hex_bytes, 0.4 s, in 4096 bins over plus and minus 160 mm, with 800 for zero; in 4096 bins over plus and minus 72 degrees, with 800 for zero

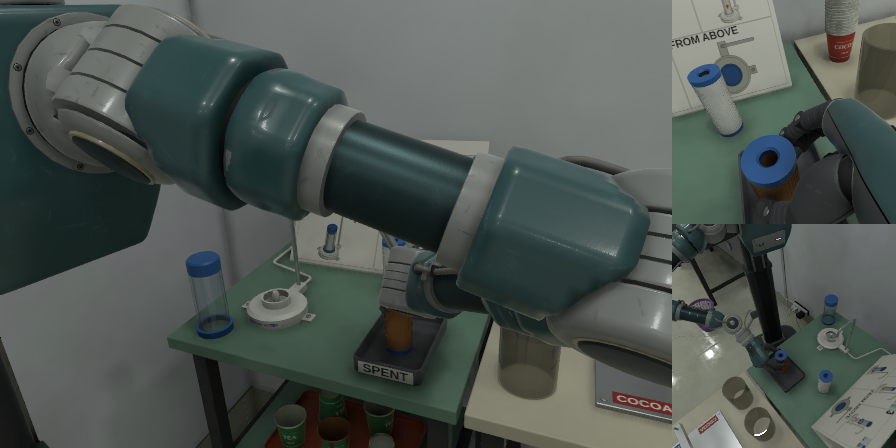R 76 405 683, -39 72 58, 83 0 55, 40, tips 15 17 124, 23 72 125, 7 72 126, -10 42 56, -22 41 51. Camera 499, -3 37 93, 100 7 0

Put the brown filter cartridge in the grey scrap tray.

7FF7FF7958008008007B78077B180280585F80280286C8038017FF815800800800
